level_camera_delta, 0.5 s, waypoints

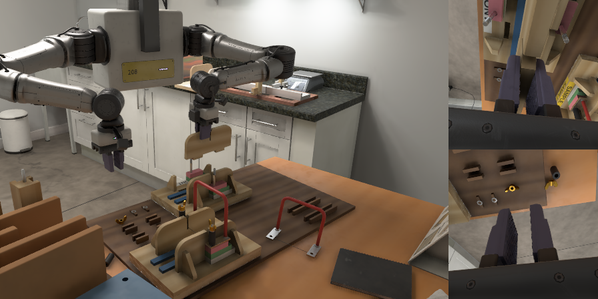R -294 449 1027, 0 100 0, -75 0 -66, 18. L -60 440 1281, -3 100 9, 66 9 -75, 11. Base. Camera 698, 1 36 93, 100 -3 0

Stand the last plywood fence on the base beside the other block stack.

R500500500 L456572508501500501489 B500500500
